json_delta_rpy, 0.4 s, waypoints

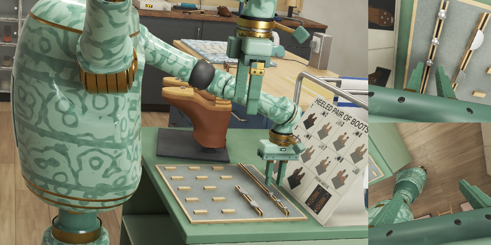R 319 -352 432, 0 0 -100, 0 -100 0, 110. L 547 176 64, -1 0 -100, -98 -19 1, 25. Base. Camera 84 -1454 702, 11 95 -28, 99 -8 10

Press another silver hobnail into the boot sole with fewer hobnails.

{"right": {"position": {"x": 0.1, "y": 0.0, "z": -0.1}}, "left": {"position": {"x": -0.9, "y": 0.7, "z": -29.5}}, "base": {"forward": 0.1, "left": -0.1, "turn_left": 0.0}}
